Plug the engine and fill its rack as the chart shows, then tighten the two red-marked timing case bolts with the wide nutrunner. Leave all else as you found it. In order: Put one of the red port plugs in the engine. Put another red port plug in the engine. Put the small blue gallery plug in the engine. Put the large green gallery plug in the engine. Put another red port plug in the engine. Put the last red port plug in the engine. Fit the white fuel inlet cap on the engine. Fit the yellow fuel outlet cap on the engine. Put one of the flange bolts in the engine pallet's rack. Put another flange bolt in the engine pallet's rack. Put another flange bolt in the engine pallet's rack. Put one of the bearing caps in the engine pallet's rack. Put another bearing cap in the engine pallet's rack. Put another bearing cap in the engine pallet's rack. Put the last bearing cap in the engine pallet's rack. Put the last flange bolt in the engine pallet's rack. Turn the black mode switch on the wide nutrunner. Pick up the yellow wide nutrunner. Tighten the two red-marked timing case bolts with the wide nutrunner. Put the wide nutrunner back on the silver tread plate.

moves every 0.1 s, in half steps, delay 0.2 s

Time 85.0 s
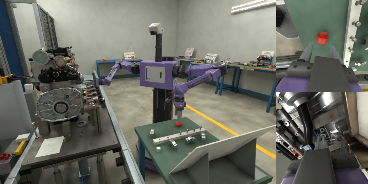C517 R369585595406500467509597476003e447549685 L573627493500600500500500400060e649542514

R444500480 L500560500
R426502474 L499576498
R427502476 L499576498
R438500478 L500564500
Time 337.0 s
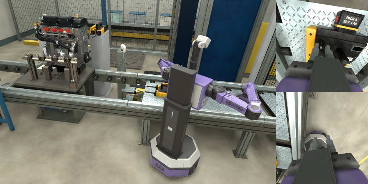C531 R745743607500600500530500405029e714696529 L641787786499600500479499402025e577696744

hold
L500508500501500498476
hold
hold
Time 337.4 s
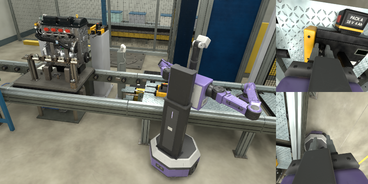C531 R745743607500600500530500405029e714696529 L641792786500600500479500402016e579699744

L500500500
L500500500500502500500
L500500500500512500500
L500500500500526500500
L500500500500546500500
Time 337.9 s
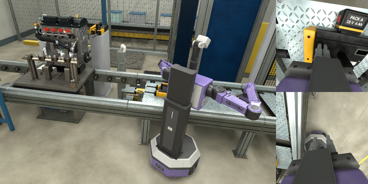C531 R745743607500600500530500405029e714696529 L641792786500600500477500403007e579699744

L500500500500562500500
L500500500500574500500
L500500500500580500500
L500500500500582500500
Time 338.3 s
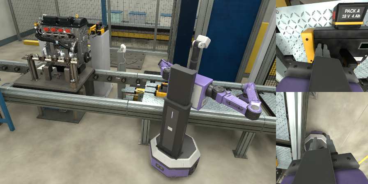C531 R745743607500600500530500405029e714696529 L641792786500600500451500413007e579698744

L500500500500580500500
L500500500500570500500
L500500500500554500500
L498500499500534500500
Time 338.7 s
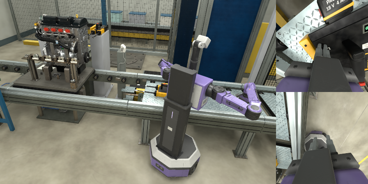C531 R745743607500600500530500405029e714696529 L641792786500600500419500442007e579698744

L498500499500518500512
hold
hold
hold
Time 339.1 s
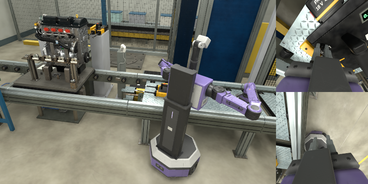C531 R745743607500600500530500405029e714696529 L640792786500600500411500455019e579698744

L500498500
L500488500
L500474500
L500450500
L500426500
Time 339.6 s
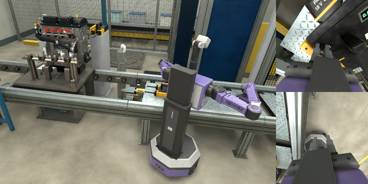C531 R745743607500600500530500405029e714696529 L640790786500600500411500455019e579697744

L500404496
L500390488
L498378477
L495370466
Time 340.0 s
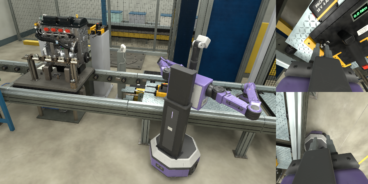C531 R745743607500600500530500405029e714696529 L640779786500600500411500455019e576693744

L493368458
L492372455
L494394461
L496420472
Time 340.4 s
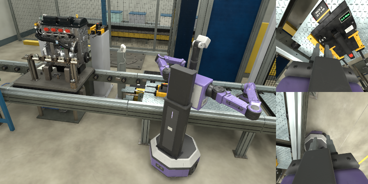C531 R745743607500600500530500405029e714696529 L640759781500600501411501455019e569684742

L497452482
hold
hold
hold
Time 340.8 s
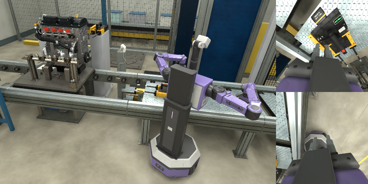C531 R745743607500600500530500405029e714696529 L639747776500600501411500455019e564679740

hold
hold
B500500507
B499500518
R499500502 L497500501 B498500533
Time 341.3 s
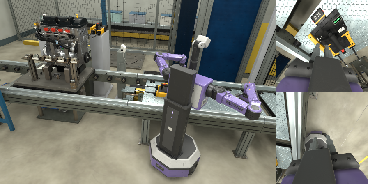C531 R745743607500600500530500405029e715696529 L639747776500600500411500454019e564679740

B497500546
B497500558
R499500502 L497500501 B497500566
L497500501 B496500573
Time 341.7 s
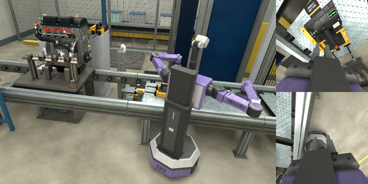C531 R745743622500600500542500409029e724696541 L618747777500600500417500444019e549679732

R499500502 B495500577
B495500580
B496500579
B496500576
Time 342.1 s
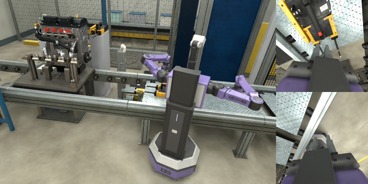C531 R739743649500600500560500420029e737696565 L582747773500600500431500427019e524679714

L500500500 B496500571
B496500563
B497500553
L502500501 B498500541
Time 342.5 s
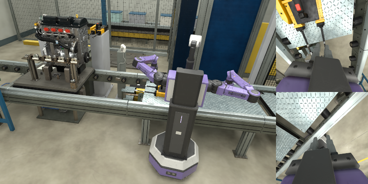C531 R730743670500600500574500433029e743696585 L553747763500600500446500416019e509679697

B498500528
R503500499 L503500502 B499500513
R502500497 L504498500
hold
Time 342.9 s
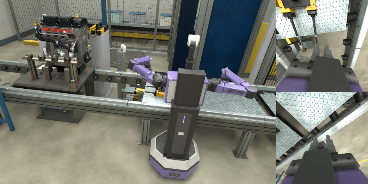C531 R723743682500600500581500441029e745696601 L537747755500600500455500411019e499679681

hold
L500500500
hold
hold
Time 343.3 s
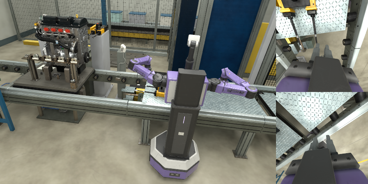C531 R724743681500600500581500441029e745696601 L538746755500600500455500411019e499679681

R489504507500504504517 L507504500501502498514
R474506519497510512521 L514510500503504495527
R449512537495518523500 L529520502506508490500
R426516551493528534500 L540530504508512484504
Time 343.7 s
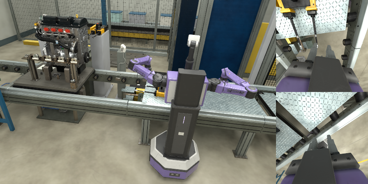C531 R723743682499600500580501440049e745696601 L538747755500600500455500411045e499679682

R406520564491538541500 L553540505511516479500
R394520573488548546500 L563546504514518473500
R391518574483556546500 L566546503518518471500
R395516571480562544500 L566544503519516469500
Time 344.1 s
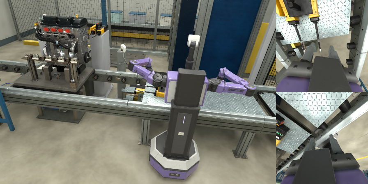C531 R709746691478598497566512426050e748696613 L546752756510599505448510415050e498682682

R405514566477568540500 L560536506521512470500
R415512561475570536500 L555530506522510471500
R425512557473572533500 L550524507522508471500
R432512552472572530500 L545520507524506473500
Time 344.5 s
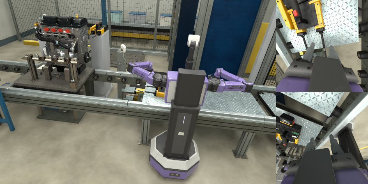C531 R696749700459591497539514409050e749694623 L555758756524596513445525420050e497686681

R439514549472572527500 L537514509524502473500
R444516545472572527500 L531510510526500474500
R447516545473572528500 L526502511526498474500
R449518541473572528500 L523500512527496475500
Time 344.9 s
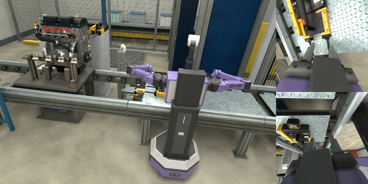C531 R684751709444583503496500400050e748693632 L562762758540588525448544427050e494691678

R450518539474572531500 L518496513526494476500
R451518538474572531500 L516494512525492475500
R451516538474570534500 L512490515525490475500
R451514538477570537500 L513490513525490475500
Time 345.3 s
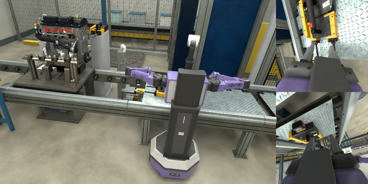C531 R676754716435574515460482410050e748694634 L565761760550578538457560433050e491694674

R449512537477568540500 L512490515522488476500
R451508538479568541500 L514492511520488475500
R450502539482566545500 L516494512517486473500
R449500544482564548500 L519498512515486472500
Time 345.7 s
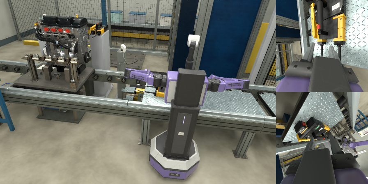C531 R668756722429564531436461433050e748696636 L568760762557565550469573439050e490696671

R448496546483562551500e492524524 L523504512512486472500
R448496550483560553500e491522534 L526508511512488472500
R447494552481558557500 L530516512511490474500
R445496555482556559500 L532522513514492478500
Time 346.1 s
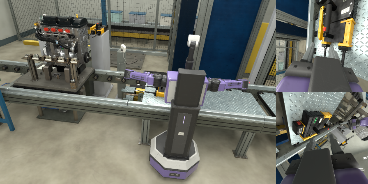C531 R660756729428549549431439461050e747698640 L571760764561553559485581443050e490698671

R442500556480554558500 L532526513518496483500
R441506558479552560500 L533526511523500489500
R439512561479552560500 L536522506529502495500e522520530
R434520561479552560500 L538516503533504497500
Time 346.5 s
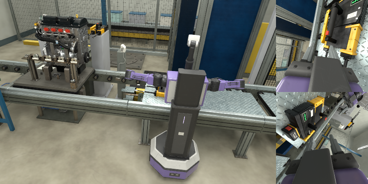C531 R652756736431535563444419484050e745702646 L575763766564542564495586449050e492701673

R429530565479552560500 L543510496536504499500
R423536563480552558500 L543506491536504499500
R423540560483550553500 L540504489533502499500
R426538555488546546500 L536502487531500500500
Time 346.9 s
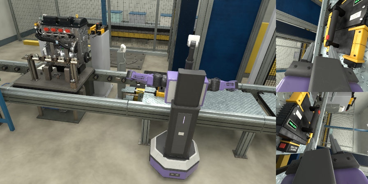C531 R640760748443521579476403508050e735715660 L582766766567527569496594467050e496705678

R439532545492538535500 L528498489524500499500
R454524533496530526500 L521498492517500499500
R472514518 L512498496510500499500
hold
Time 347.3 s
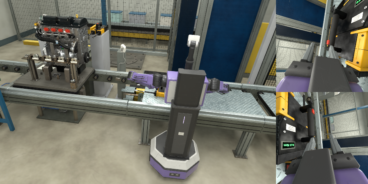C531 R629765755457515589500401517050e722728668 L587766764567517572496598481050e498708680

hold
hold
hold
R498510503 L503510502
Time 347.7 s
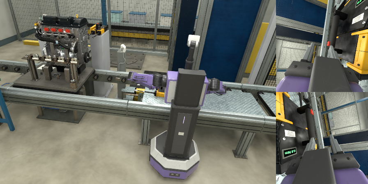C531 R628766756460514591504402517050e720731669 L588766764567515573496598483050e498709681

R496522510 L507520507
R491542518 L515540514
R488556528 L520556522
R483564534 L527562528
R481560542 L531562533
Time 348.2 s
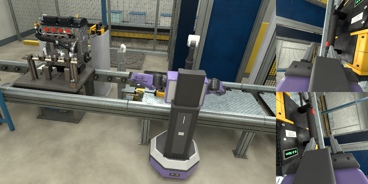C531 R627769757461514591504401517050e718732669 L589768765567515573496598483050e500710682

R478550547 L537548539501500503500
R476534554502502501500 L540536541
R477522556 L541522544502498501500
R477514556 L539516543
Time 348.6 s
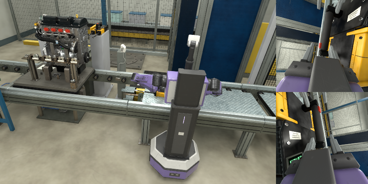C531 R624779765460514591504401517050e708737673 L594778771567515573496599483050e510717689

R479508553503500499500 L537510542503500499500
R480506551506500499500 L537506539506500499500
R483504543511500497500 L532504536511500497500
R486502538514500497500 L529502530514500497500
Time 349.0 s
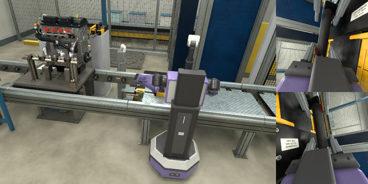C531 R620781773461512591504401515050e700738677 L601781778567514573496599484050e517720694

R489500529512500496500 L521500523514500497500
R493498519511500497500 L515498514511500497500
R495498511 L508500510
hold
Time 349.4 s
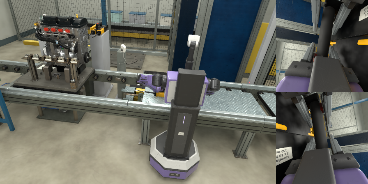C531 R617782779461508592503400509050e694738678 L605781782567509573497600490050e523723695

hold
hold
hold
R502500501500500500460
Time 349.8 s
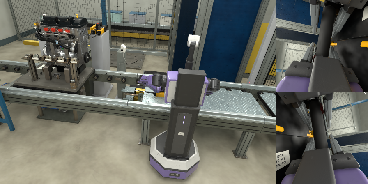C531 R617781780461505592503400506050e692739679 L606781783567506574498600493050e525724696

R502500501500500500460
R502500501500500500460
R502500501500500500490
R502498501500500500490
R502498501500500500490
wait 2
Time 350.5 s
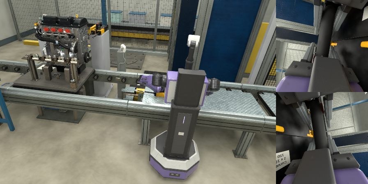C531 R617782780461505592502400507037e692739679 L606781783567506574498600493050e525724696

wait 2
R502498501503500499500 L500498500504500500500
R502498501504500500500 L500496500510500499496
R502496501508500498500 L501494498517500496500
R502496501513500498500 L501492498522500495500
R502494501 L501492498522500495500
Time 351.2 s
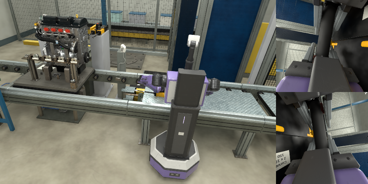C531 R617782780461505592502400507037e692738679 L606781783567503574498600497046e525725695

R502494501515500498500 L500492500519500495497
R502492501513500498500 L500490500
R502488501 L500486500
R502480501 L500476500
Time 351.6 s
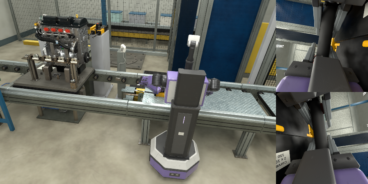C531 R617781780461503592501400503037e691739679 L606780783567494574501600508043e527728695

R502468501 L500464500
R503452499 L498448499504500500500
R501436498510500499500 L499432497507500500500
R500414493515500498500 L498412492513500498500
